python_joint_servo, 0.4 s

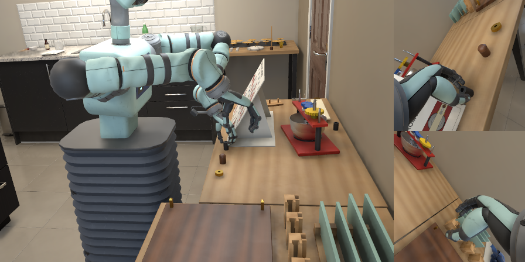R joints 34 104 -23 119 106 -62 43, 450 -369 252, 0 0 -100, 98 20 0, 46, tips 12 10 105, 20 68 106, 5 69 105. L joints 91 44 -112 128 40 -68 122, 376 51 34, 0 0 -100, -87 50 0, 23, tips 13 -22 105, 20 -57 105, 6 -57 105. Torso joints 263. Base. Camera 488 -1271 605, -15 92 -36, 99 14 -7
right.servo_j([0.599, 1.817, -0.407, 2.072, 1.844, -1.075, 0.753])
right.gripper.move(0.046)
right.move_thumb(0.012, 0.010, 0.105)
right.move_index(0.020, 0.068, 0.106)
right.move_middle(0.005, 0.069, 0.105)
left.servo_j([1.592, 0.765, -1.957, 2.229, 0.706, -1.191, 2.130])
left.gripper.move(0.023)
left.move_thumb(0.013, -0.022, 0.105)
left.move_index(0.020, -0.057, 0.105)
left.move_middle(0.006, -0.057, 0.105)
torso.move(0.263)
base.move(0.000, 0.000, 0.000)

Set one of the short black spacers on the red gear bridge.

right.servo_j([0.599, 1.816, -0.408, 2.072, 1.843, -1.075, 0.754])
right.move_index(0.020, 0.069, 0.106)
right.move_middle(0.005, 0.068, 0.105)
left.servo_j([1.584, 0.761, -1.959, 2.223, 0.697, -1.190, 2.132])
left.gripper.move(0.010)
left.move_thumb(0.013, -0.029, 0.105)
left.move_index(0.020, -0.049, 0.105)
left.move_middle(0.006, -0.049, 0.105)
